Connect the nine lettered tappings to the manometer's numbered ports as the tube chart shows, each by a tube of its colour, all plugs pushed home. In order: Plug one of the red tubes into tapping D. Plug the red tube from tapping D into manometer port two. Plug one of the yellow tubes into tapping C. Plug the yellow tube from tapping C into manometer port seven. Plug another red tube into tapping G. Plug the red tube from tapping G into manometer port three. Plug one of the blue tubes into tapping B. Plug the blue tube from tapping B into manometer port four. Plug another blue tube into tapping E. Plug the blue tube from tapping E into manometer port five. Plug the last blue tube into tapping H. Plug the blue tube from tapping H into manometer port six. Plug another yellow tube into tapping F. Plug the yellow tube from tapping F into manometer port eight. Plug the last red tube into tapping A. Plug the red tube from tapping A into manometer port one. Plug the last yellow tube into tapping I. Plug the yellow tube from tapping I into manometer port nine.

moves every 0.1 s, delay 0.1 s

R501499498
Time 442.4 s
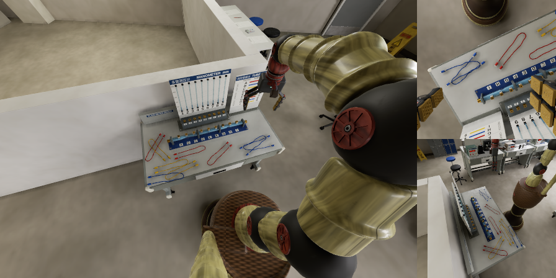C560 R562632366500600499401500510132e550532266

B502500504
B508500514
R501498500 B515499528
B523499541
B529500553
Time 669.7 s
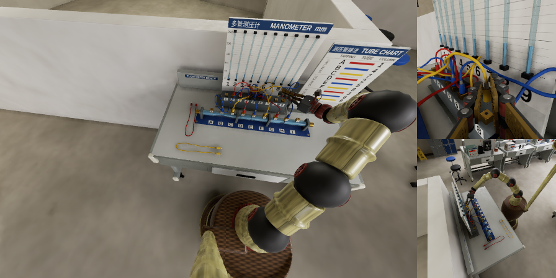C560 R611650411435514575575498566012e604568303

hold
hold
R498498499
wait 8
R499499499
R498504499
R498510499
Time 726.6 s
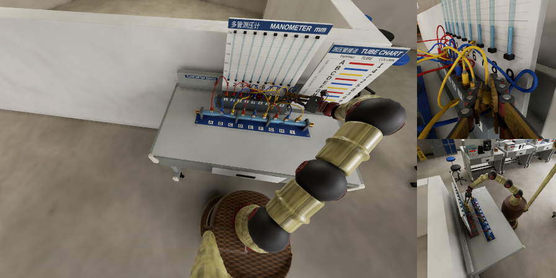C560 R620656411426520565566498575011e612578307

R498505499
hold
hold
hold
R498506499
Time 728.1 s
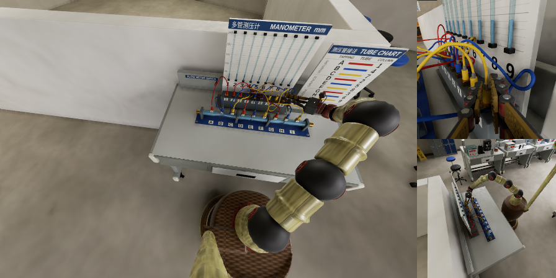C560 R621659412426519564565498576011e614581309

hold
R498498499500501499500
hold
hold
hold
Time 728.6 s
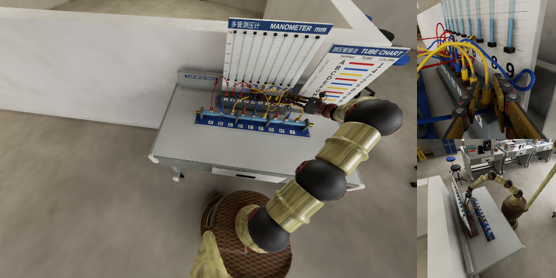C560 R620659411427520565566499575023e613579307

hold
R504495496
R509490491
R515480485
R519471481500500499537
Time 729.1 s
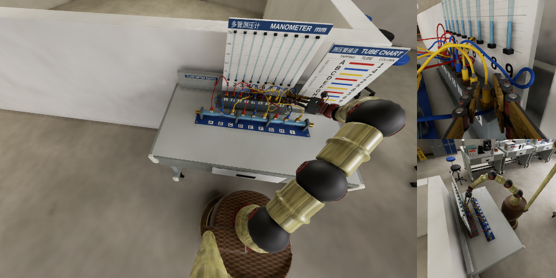C560 R623656408427520565566498575023e614577304

R525462477498500497500
R529457473496499496500
R534458469493499493500
R538464465491500490500
R542469462490500488500
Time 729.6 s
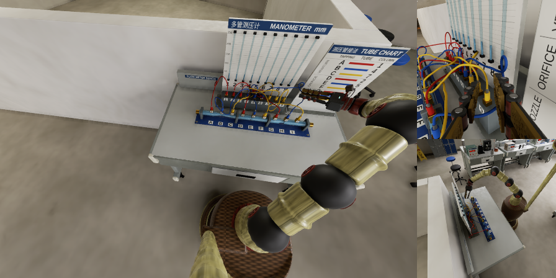C560 R638638395428530563566499575030e614566292

R544472460490500487500
R545474460490499489500
R545475460492499491500
R546477459494500494500
R546478459496500496500
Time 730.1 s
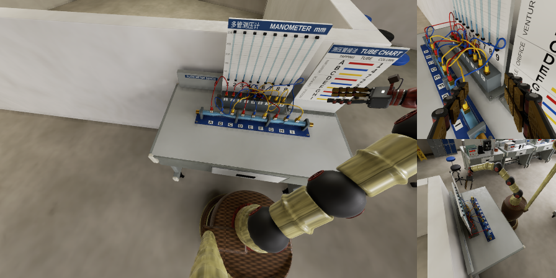C560 R662624375436553556565499576061e619563282

R541480462498500497500
R534484468499499498500
R524488477499499499500
R515492485499500499500
R506495493
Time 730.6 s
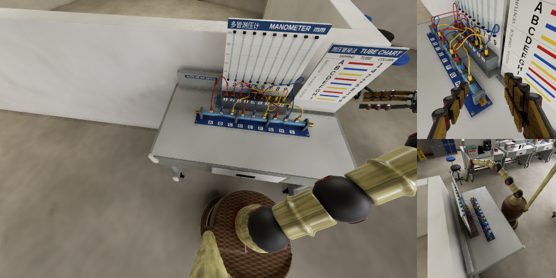C560 R680616359438557554565499576061e627569277

hold
hold
hold
R499499499
hold
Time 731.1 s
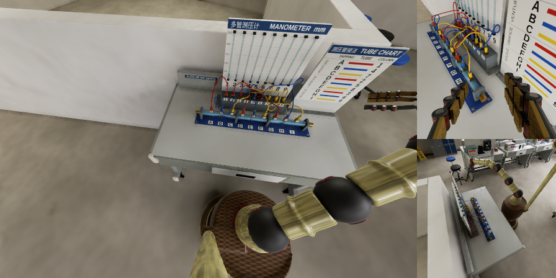C560 R681616358439557554565499576061e627570277

hold
hold
hold
hold
hold
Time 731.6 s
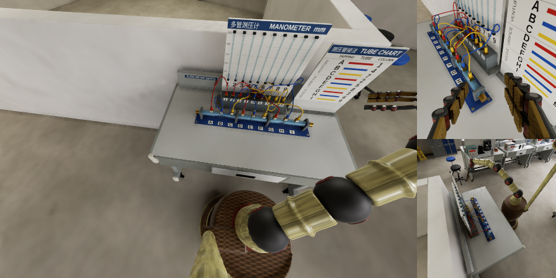C560 R681616358438557554565499576060e627570277

hold
hold
hold
hold
hold
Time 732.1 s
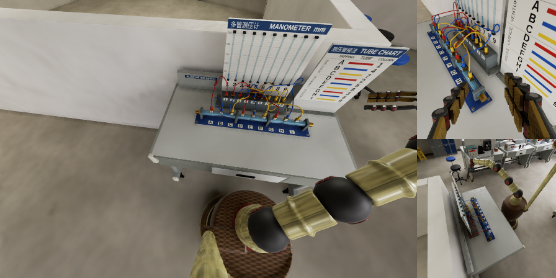C560 R681616358438557554565499576061e627570277

done
